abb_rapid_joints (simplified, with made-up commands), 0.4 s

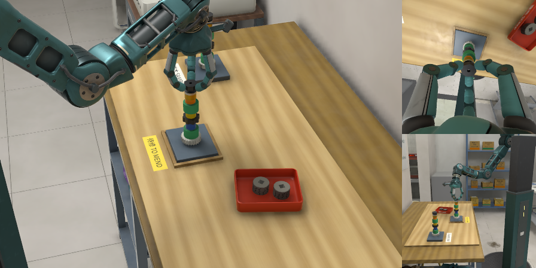R joints -83 32 78 28 -82 137, 88 519 195, 0 -1 -100, 64 -77 1, 26, tips 0 -21 151, 18 11 151, -18 11 152. Torso joints 822. Base. Camera 878 -333 962, -52 59 -62, 75 67 0
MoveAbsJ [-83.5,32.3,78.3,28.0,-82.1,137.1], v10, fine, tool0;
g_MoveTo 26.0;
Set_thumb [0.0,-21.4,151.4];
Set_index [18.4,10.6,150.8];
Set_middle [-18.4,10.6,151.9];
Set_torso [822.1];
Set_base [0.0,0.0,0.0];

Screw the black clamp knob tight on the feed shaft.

MoveAbsJ [-87.6,28.9,84.3,8.2,-74.0,168.0], v200, fine, tool0;
g_MoveTo 25.0;
Set_thumb [0.0,-22.5,151.5];
Set_index [19.4,10.6,150.9];
Set_middle [-19.3,10.6,151.7];
